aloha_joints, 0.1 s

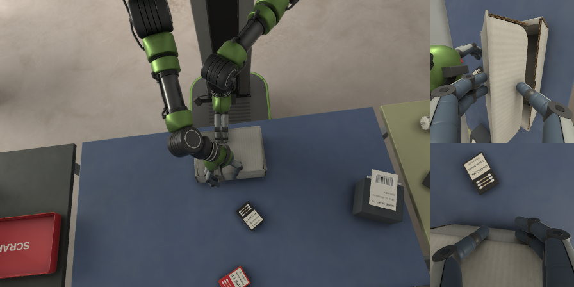R joints -13 23 49 50 -64 63, 610 -16 74, 29 13 -95, 23 -97 -6, 40, tips 0 -30 145, 12 28 146, -12 28 147. L joints -36 2 90 1 -95 32, 477 -17 139, 60 -4 -80, -80 5 -60, 45, tips 0 32 146, 12 -31 146, -12 -30 147. Torso joints 816. Base. Camera 868 18 1016, -37 -6 -92, 2 100 -8
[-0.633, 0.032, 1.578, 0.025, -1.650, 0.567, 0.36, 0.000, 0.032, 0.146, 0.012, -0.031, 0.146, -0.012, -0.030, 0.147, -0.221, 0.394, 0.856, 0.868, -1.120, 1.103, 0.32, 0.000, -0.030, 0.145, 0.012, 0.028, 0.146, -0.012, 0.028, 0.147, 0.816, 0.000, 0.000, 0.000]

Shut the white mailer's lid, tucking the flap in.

[-0.615, 0.076, 1.465, 0.060, -1.645, 0.549, 0.22, 0.000, 0.026, 0.144, 0.012, -0.026, 0.145, -0.012, -0.026, 0.146, -0.221, 0.391, 0.857, 0.868, -1.121, 1.100, 0.32, 0.000, -0.030, 0.145, 0.012, 0.028, 0.146, -0.012, 0.028, 0.146, 0.816, 0.000, 0.000, 0.000]
